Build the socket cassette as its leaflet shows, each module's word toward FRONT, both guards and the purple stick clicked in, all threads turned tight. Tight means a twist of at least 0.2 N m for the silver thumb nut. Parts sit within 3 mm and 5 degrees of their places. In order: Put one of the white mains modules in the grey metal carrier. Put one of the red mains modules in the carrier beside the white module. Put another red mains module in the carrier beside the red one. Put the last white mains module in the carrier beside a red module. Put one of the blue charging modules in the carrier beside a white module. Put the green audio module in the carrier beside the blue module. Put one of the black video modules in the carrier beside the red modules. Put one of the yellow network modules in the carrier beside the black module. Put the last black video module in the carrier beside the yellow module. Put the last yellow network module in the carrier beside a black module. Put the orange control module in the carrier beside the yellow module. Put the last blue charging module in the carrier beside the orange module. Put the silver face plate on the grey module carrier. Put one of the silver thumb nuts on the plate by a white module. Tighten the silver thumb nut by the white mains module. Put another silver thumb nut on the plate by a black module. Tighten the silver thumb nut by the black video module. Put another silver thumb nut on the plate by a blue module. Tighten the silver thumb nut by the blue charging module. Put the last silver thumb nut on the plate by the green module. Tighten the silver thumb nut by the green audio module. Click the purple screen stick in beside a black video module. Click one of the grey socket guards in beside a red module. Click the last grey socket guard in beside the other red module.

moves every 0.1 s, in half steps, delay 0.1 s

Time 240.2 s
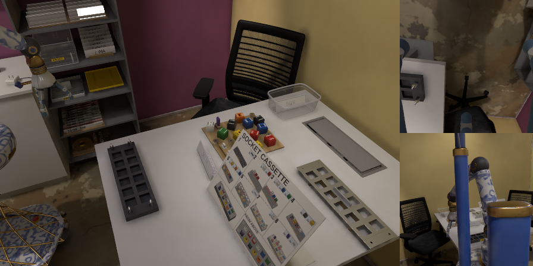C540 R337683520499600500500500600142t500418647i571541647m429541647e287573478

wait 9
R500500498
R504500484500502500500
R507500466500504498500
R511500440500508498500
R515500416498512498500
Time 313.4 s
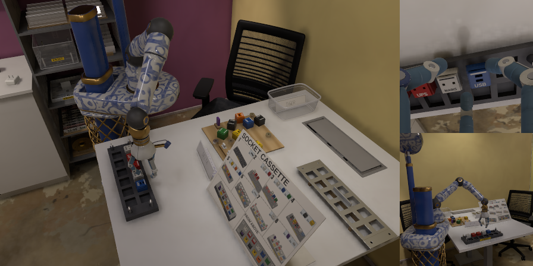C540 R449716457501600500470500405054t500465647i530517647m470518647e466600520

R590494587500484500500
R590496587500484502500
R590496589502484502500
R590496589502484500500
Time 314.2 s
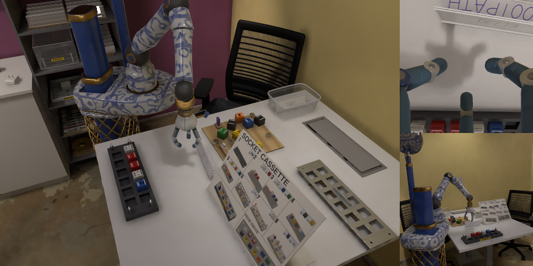C540 R488714494500600500493500400054t500465647i530517647m470518647e478590550

R590496589500484500500
R590498589502484500500
R590498587502484500500
R582502578500486500500
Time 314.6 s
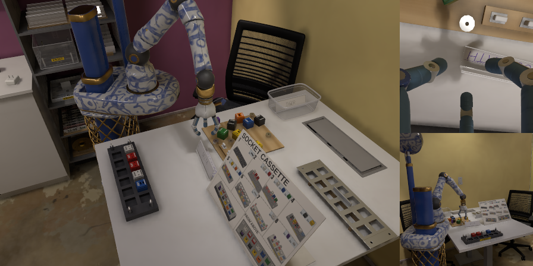C540 R507713513500600500505500400054t500465647i530517647m470518647e482590563

R573508572500486500500e523518548
R555516555502490500500
R537522536502494498500
R519522517500496498500
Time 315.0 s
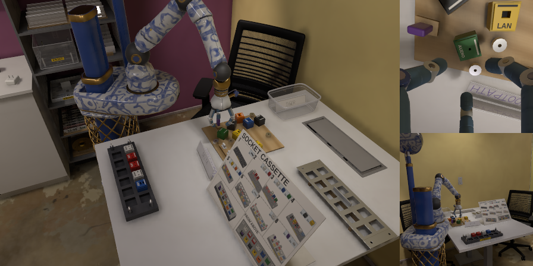C540 R521716526499600500514500401054t500465647i530517647m470518647e487594571

R507518507
R502510502
hold
hold
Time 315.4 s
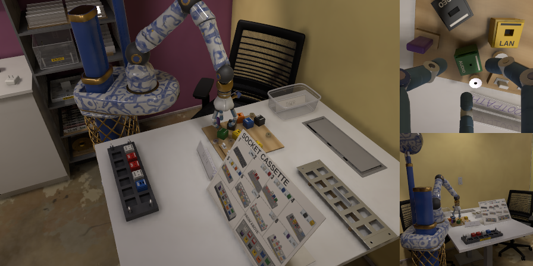C540 R523719528500600500515500401054t500465647i530517647m470518647e488596571

hold
R498504498500504500500
R498512498500506500500
R497520496500508500500
R497526496500508500500
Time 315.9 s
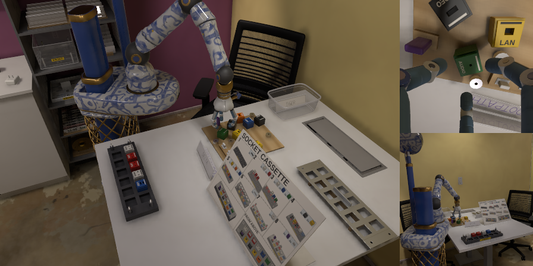C540 R523721528500600500512500401054t500465647i530517647m470518647e490597570

R498530498502506500500
R500534498
R500532498500502500500
R498528500
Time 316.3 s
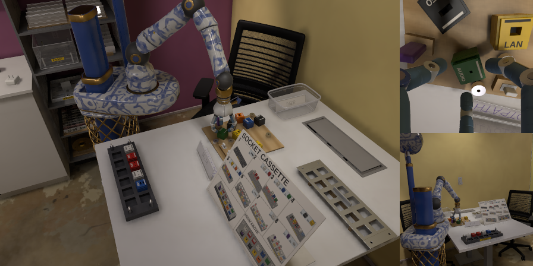C540 R522728527500600500509500400054t500465647i530517647m470518647e493601567

R500518500
R500512500
R500506500
R500502500500498498500
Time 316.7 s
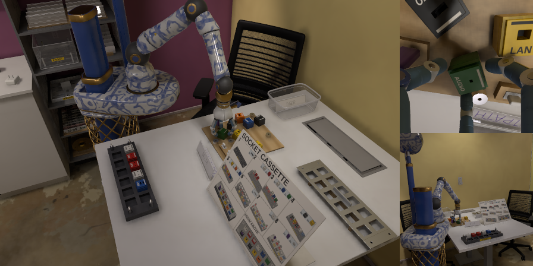C540 R522731527500600500508500400054t500465647i530517647m470518647e494603567

R502498502500492498500
R502498502500486500500
hold
R500500502500496500500
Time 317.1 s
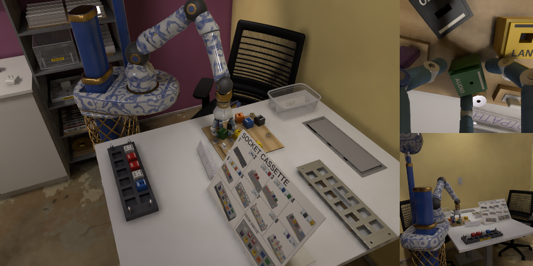C540 R523731527500600500514500401054t500465647i530518647m470518647e494603566

hold
hold
Rt500503500i498499500m502498500
Rt500506500i496498500m504497500
Rm504497500
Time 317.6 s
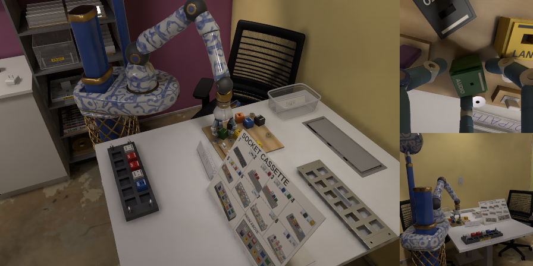C540 R523731528500600500515500401052t500466647i530517647m470517647e494602566

Rt500506500i496498500m505498500
Rt500501500i496497500m505498500
Rt500505498i495497498m506497498
Rt500509497i489493496m511493496
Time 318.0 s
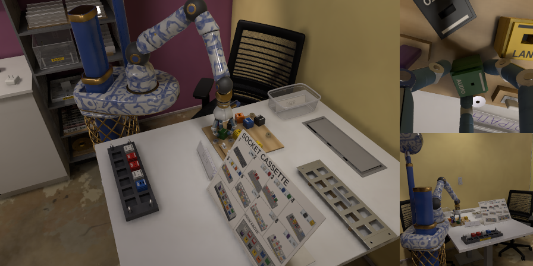C540 R523731528500600500515500401045t500470647i527516647m474515647e494602566

Rt500514495i484491493m515491493
R500498500
R500492500
R500480500i486491494
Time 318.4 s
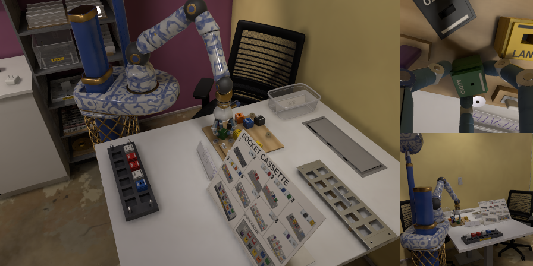C540 R523731528500600500515500401042t500471647i526516646m475515646e494602566

R498464498
R495448497500498500500
R490430488500492500500
R481420477500488500500
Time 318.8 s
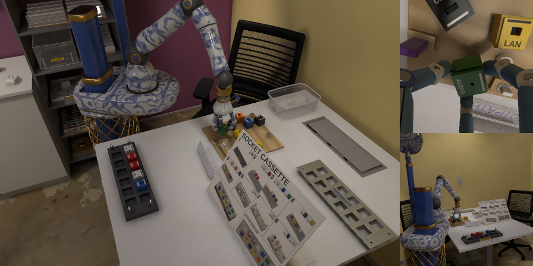C540 R522720526501600500518500402042t500471647i526515646m475515646e488595568

R463426456500482502500
R447442437500476502500
R431464415500472502500
R421482403500470500500e473488442
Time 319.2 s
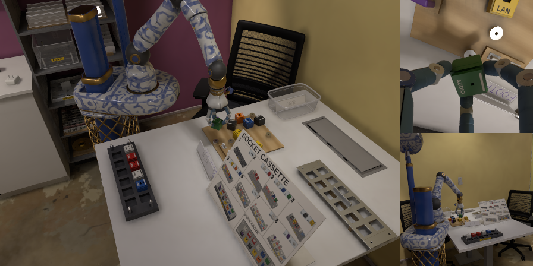C540 R511708514501600500534500406042t500471647i526515646m475515646e479587562

R413492396500470500500
R411498397500470502500
R410500393500470502500i487490494m513491494
R413500394500470500500
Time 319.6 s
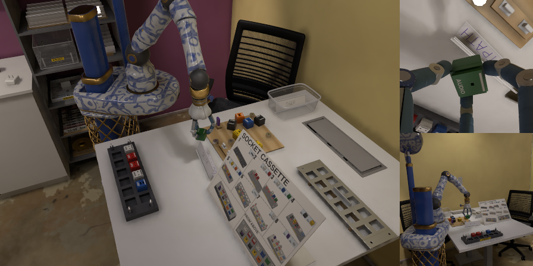C540 R492707492501600501554501416042t500471647i526515646m475515646e473587546

R411500397498470500500
R411502395498470500500
R411504395498470500500
R411504395500470500500
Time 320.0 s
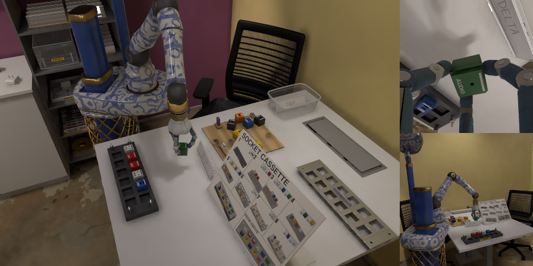C540 R473707469501600501572501430042t500471647i526515646m475514646e465591530

R411502395498470500500
R413504394498470498500
R414510398498470498500
R419520405498472500500e458556431
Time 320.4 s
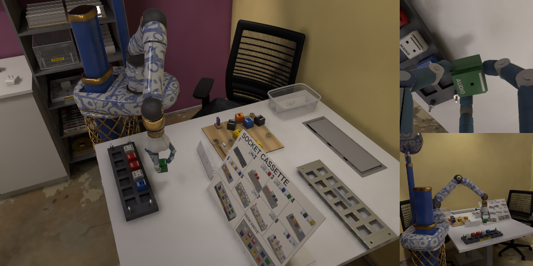C540 R454709447501600502585500448042t500471647i526515646m475514646e455600514

R434534423498476500500e468560439
R452548442498482500500
R473556464498488500500
R488556482498492500500
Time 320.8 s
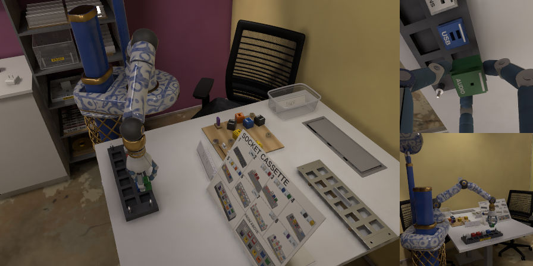C540 R443718434501600502592500461042t500471647i526515646m475514646e449613502

R499542494
R500526498
R500512500
R500504502
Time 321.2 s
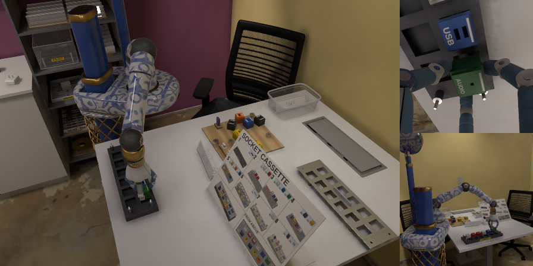C540 R443725433501600502593500462042t500471647i526515646m475514646e449617500

Ri487490494m512491495
hold
hold
R502504500
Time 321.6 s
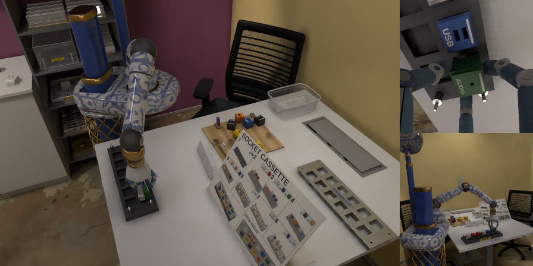C540 R443725433501600502593500462042t500471647i526515646m475514646e449616500

R502508498500498500500
R502512498
R500510500
R500510502
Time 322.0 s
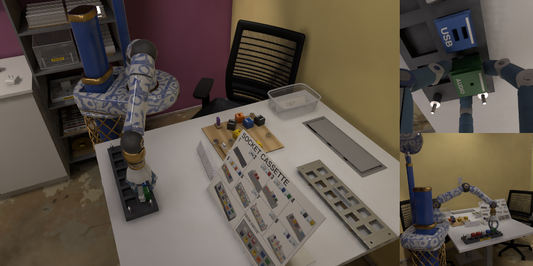C540 R443727433501600502593500463042t500471647i526515646m475514646e449618499

R500512502
R500512500
R500512500
R500512500
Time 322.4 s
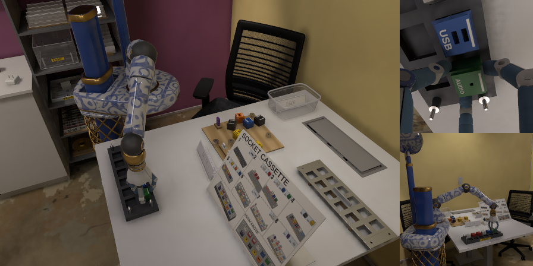C540 R443729433501600502593500463042t500471647i526515646m475514646e449620498

R500510500
R502506500i488489495
hold
hold
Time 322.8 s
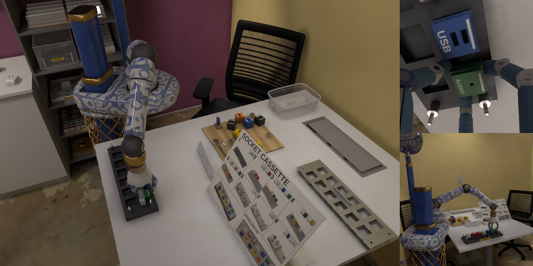C540 R443731433501600502593500463042t500471647i526515646m475514646e449620498

Rt500511496i490491496m510493496
Rt500504499i496497499m504497499
Rt500499500i500501500m499500500
Rt500499500i501501500m499501500
Rt500499500i502501500m498501500
Rt500498500m498501500
Rt500497500i503501500m497502500
Rt500497500i502501500
